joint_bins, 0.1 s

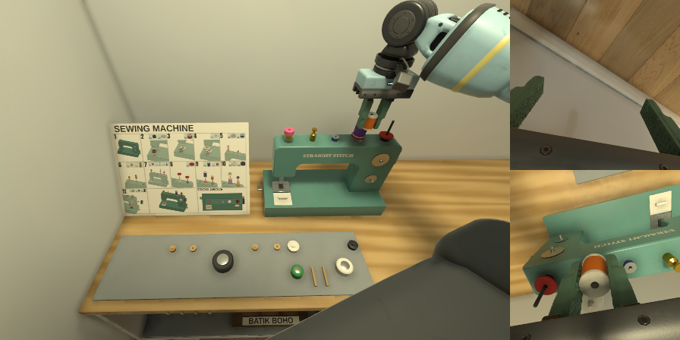R joints 117 66 -84 86 93 -104 41, 490 -469 1102, 0 1 -100, 35 94 1, 26. L joints 3 7 0 32 2 -15 90, 46 355 372, 3 12 -99, -100 1 -3, 110. Torso joints 466. Base. Head -22 43. Camera 151 -31 1390, 68 -27 -68, -38 -93 0

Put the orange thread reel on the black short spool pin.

132 126 128 109 124 123 111 50 128 128 128 127 128 128 128 255 128 128 128 128 128 128
